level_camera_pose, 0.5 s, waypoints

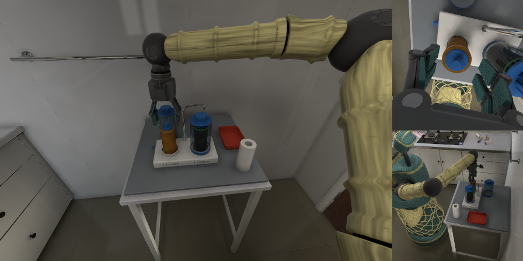R -111 298 491, -1 100 -1, 100 1 1, 70. Camera 508, 0 58 81, 100 0 0
R472574373499600499600501501070

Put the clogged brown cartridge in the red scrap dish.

R472586373
